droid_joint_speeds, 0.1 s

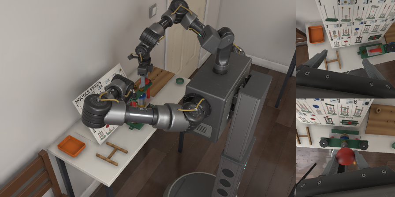R joints 119 4 -106 102 -70 25 -9, 470 -30 288, 0 0 -100, 30 -95 0, 53. L joints 115 46 -111 136 -64 -16 -25, 485 233 252, 45 -19 -87, -38 -92 0, 110. Torso joints 744. Base. Camera -260 1092 1322, 40 -64 -66, -85 -53 -1

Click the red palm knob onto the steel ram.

[-0.01, -0.04, -0.04, -0.16, 0.00, 0.03, -0.12, 0.63, 0.01, -0.01, 0.00, 0.02, -0.01, -0.01, 0.03, 0.00, 0.000, 0.000, 0.000, 0.00]
